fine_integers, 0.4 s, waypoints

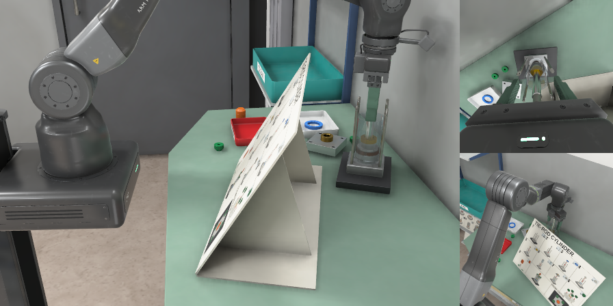R 684 8 159, 0 0 -100, -31 -95 0, 73. Base. Camera 373 -956 531, 1 90 -44, 100 -2 -2
68390,806,15868,31012,-4990,-62,7252,0,0,0

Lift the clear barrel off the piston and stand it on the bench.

68365,820,14407,31012,-4993,-52,3252,12,9,1
